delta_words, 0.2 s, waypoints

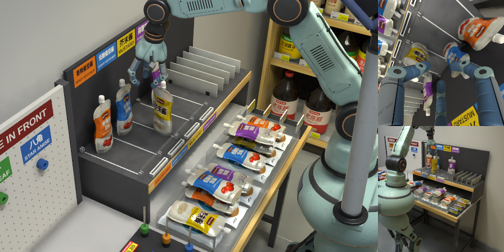R -96 821 1331, -16 98 8, -88 -18 44, 41, tips 0 -28 147, 24 14 146, -25 14 147. Base. Camera 1214, 3 60 80, 100 -4 0

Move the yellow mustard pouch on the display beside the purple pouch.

R right 20 down 1 cw 15 tipright 1 open 1t500500500i500500500m500500500 B500500500
